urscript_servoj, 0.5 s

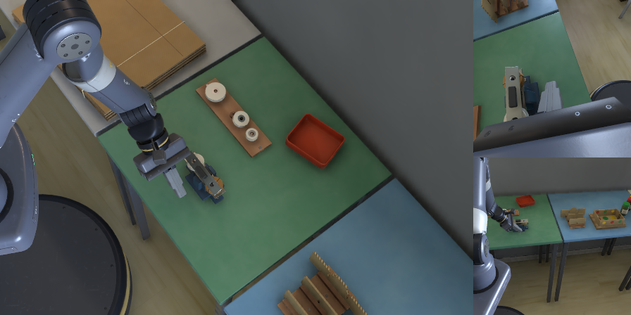R joints -17 55 104 -75 43 -32, 478 -24 50, 28 -60 -75, -90 -44 1, 0. Torso joints 537. Base. Camera 435 -523 1292, 14 41 -90, 98 -21 5
servoj([-0.2977, 0.9685, 1.8183, -1.3109, 0.7444, -0.5509])
rq_move(255)
set_torso([0.537])
set_base([0.000, 0.000, 0.0000])

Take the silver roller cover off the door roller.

servoj([-0.3115, 0.8590, 1.8882, -1.4531, 0.7276, -0.5966])
rq_move(185)
